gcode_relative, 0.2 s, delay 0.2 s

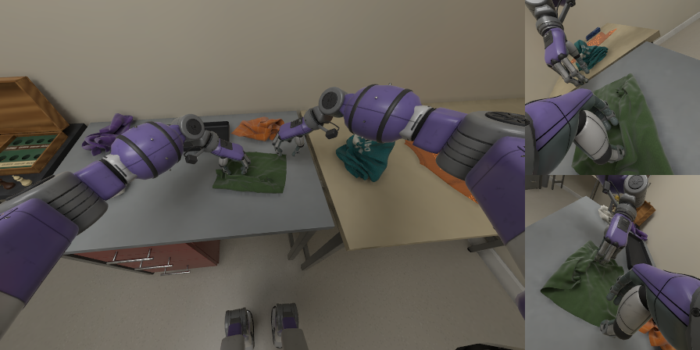R 559 -131 877, 0 0 -100, 26 96 0, 34, tips 15 22 124, 24 71 125, 7 72 125, -10 40 66. L 527 58 831, 0 0 -100, -9 100 0, 35, tips 15 -22 124, 24 -72 125, 6 -72 125, -10 -40 66. Base. Head -5 55. Camera 143 -6 1341, 57 -5 -82, -9 -100 0

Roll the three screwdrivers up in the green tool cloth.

T1 G91 G1 X9.0 Y4.5 Z-3.8 A0.0 B0.1 C-0.3 S33.9
T2 G91 G1 X17.5 Y-1.6 Z6.5 A0.0 B0.0 C2.3 S34.8
